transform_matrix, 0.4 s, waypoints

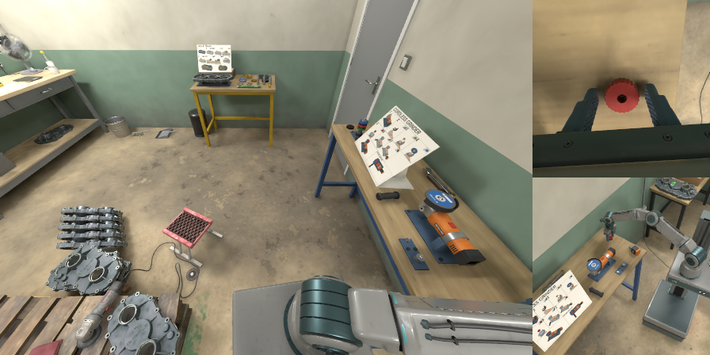R -13 -686 18, 0 0 -100, -99 15 0, 56. Base. Camera 5 138 703, 71 -10 -70, -14 -99 0
matrix: -0.148 -0.989 0.000 -0.013 -0.989 0.148 -0.005 -0.686 0.005 -0.001 -1.000 0.018; gripper: 0.056
base: 0.000 0.000 0.000

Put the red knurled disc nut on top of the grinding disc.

matrix: -0.147 -0.989 0.000 -0.013 -0.989 0.147 -0.006 -0.686 0.006 -0.001 -1.000 0.013
